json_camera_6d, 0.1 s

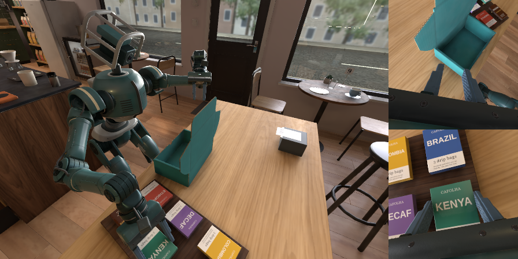R -96 326 483, 41 89 21, -63 43 -65, 73. L 24 -154 857, -2 99 -15, -100 -2 -2, 35. Base. Camera 593, 3 -82 -57
{"right": {"position": [-0.096, 0.326, 0.483], "rotation": [0.667, -0.135, -0.733, -0.625, 0.435, -0.648], "gripper": 0.073}, "left": {"position": [0.024, -0.154, 0.857], "rotation": [0.020, -0.153, -0.988, -1.000, -0.018, -0.018], "gripper": 0.035}, "base": [0.000, 0.000, 0.000]}

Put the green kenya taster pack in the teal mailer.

{"right": {"position": [-0.097, 0.299, 0.473], "rotation": [0.671, -0.138, -0.728, -0.618, 0.438, -0.653], "gripper": 0.069}, "left": {"position": [0.024, -0.154, 0.857], "rotation": [0.020, -0.153, -0.988, -1.000, -0.018, -0.018], "gripper": 0.035}, "base": [0.000, 0.000, 0.000]}
